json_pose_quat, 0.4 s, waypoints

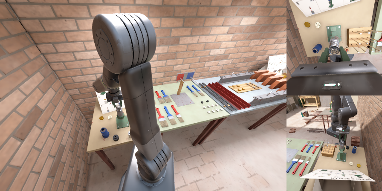R 352 290 252, 8 4 -100, 42 -91 0, 37. Base. Camera -87 17 768, 74 14 -66, 19 -98 0
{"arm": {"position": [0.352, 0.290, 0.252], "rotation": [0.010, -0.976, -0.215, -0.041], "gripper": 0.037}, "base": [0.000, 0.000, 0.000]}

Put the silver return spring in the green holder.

{"arm": {"position": [0.357, 0.291, 0.245], "rotation": [0.002, -0.977, -0.215, -0.008], "gripper": 0.031}, "base": [0.000, 0.000, 0.001]}
